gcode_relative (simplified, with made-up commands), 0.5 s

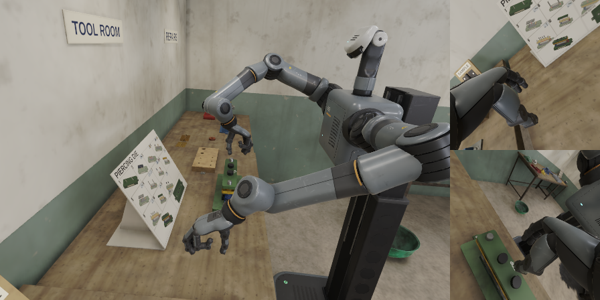R 472 -57 208, 3 1 -100, -87 -49 -3, 50, tips 17 13 123, 27 80 124, 6 80 125, -13 40 67. L 520 421 113, 0 0 -100, -100 -4 0, 65, tips 17 -6 123, 27 -87 125, 6 -87 125, -13 -40 66. Base. Camera 452 976 633, 7 -92 -38, -99 -10 6

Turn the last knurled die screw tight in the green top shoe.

T1 G91 G1 X-32.8 Y-87.5 Z45.2
